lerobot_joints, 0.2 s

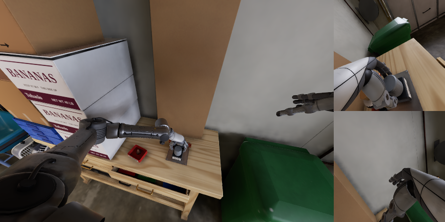R joints 38 65 4 130 -125 88 -77, 571 -253 564, 53 60 -60, 77 -64 4, 104, tips 9 -10 133, 25 112 135, 7 113 135, -11 113 131. L joints 48 45 -72 98 70 -40 -14, 600 112 85, -2 2 -100, -32 95 2, 60, tips 12 -13 134, 26 -89 135, 7 -89 135, -11 -44 71. Torso joints 898. Camera 137 27 789, 74 26 -62, 33 -94 0
{"right_j1.pos": 37.6, "right_j2.pos": 64.9, "right_j3.pos": 4.3, "right_j4.pos": 130.3, "right_j5.pos": -124.8, "right_j6.pos": 88.3, "right_j7.pos": -77.0, "right_grip.pos": 100, "right_thumb_x.pos": 8.8, "right_thumb_y.pos": -9.9, "right_thumb_z.pos": 133.1, "right_index_x.pos": 24.9, "right_index_y.pos": 112.2, "right_index_z.pos": 134.9, "right_middle_x.pos": 6.5, "right_middle_y.pos": 112.7, "right_middle_z.pos": 135.3, "right_ring_x.pos": -11.4, "right_ring_y.pos": 113.1, "right_ring_z.pos": 131.4, "left_j1.pos": 48.0, "left_j2.pos": 45.5, "left_j3.pos": -71.9, "left_j4.pos": 98.0, "left_j5.pos": 70.2, "left_j6.pos": -40.1, "left_j7.pos": -13.5, "left_grip.pos": 58, "left_thumb_x.pos": 12.4, "left_thumb_y.pos": -12.8, "left_thumb_z.pos": 133.5, "left_index_x.pos": 25.6, "left_index_y.pos": -89.1, "left_index_z.pos": 135.2, "left_middle_x.pos": 6.8, "left_middle_y.pos": -89.1, "left_middle_z.pos": 135.5, "left_ring_x.pos": -10.8, "left_ring_y.pos": -43.5, "left_ring_z.pos": 71.0, "t1.pos": 898.2}

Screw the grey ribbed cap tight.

{"right_j1.pos": 37.5, "right_j2.pos": 64.9, "right_j3.pos": 4.3, "right_j4.pos": 130.3, "right_j5.pos": -124.9, "right_j6.pos": 88.3, "right_j7.pos": -77.0, "right_grip.pos": 100, "right_thumb_x.pos": 8.8, "right_thumb_y.pos": -9.9, "right_thumb_z.pos": 133.1, "right_index_x.pos": 24.9, "right_index_y.pos": 112.2, "right_index_z.pos": 134.9, "right_middle_x.pos": 6.5, "right_middle_y.pos": 112.7, "right_middle_z.pos": 135.4, "right_ring_x.pos": -11.4, "right_ring_y.pos": 113.0, "right_ring_z.pos": 131.4, "left_j1.pos": 36.4, "left_j2.pos": 42.1, "left_j3.pos": -63.4, "left_j4.pos": 103.0, "left_j5.pos": 37.5, "left_j6.pos": -47.2, "left_j7.pos": 23.1, "left_grip.pos": 58, "left_thumb_x.pos": 12.3, "left_thumb_y.pos": -12.3, "left_thumb_z.pos": 133.5, "left_index_x.pos": 25.7, "left_index_y.pos": -89.1, "left_index_z.pos": 135.3, "left_middle_x.pos": 6.7, "left_middle_y.pos": -89.3, "left_middle_z.pos": 135.2, "left_ring_x.pos": -10.8, "left_ring_y.pos": -43.6, "left_ring_z.pos": 70.6, "t1.pos": 898.6}
